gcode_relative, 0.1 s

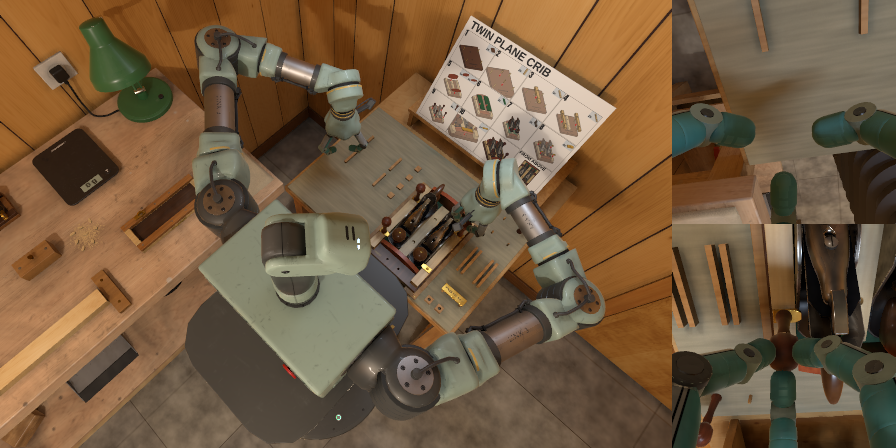R 497 -102 131, 0 0 -100, 55 84 0, 14, tips 0 -15 147, 13 8 147, -14 7 147. L 427 287 151, 0 0 -100, 34 -94 0, 40, tips 0 28 133, 24 -14 132, -24 -14 133. Base. Camera -53 -159 1153, 28 27 -92, 70 -72 0

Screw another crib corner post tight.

T1 G91 G1 X-0.2 Y0.2 Z2.0 A0.0 B0.1 C5.5 S0.4
T1 M100 (middle) 1.1 0.0 -0.3
T2 G91 G1 X0.0 Y0.0 Z0.0 A0.0 B0.0 C0.0 S39.9
